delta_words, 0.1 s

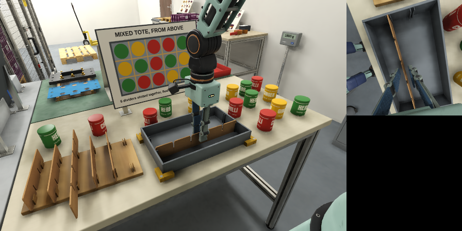R 73 380 500, 1 100 1, -44 0 90, 28. Base. Camera 436, -2 53 85, 100 4 0

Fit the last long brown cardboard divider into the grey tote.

R up 33 tipaway 0
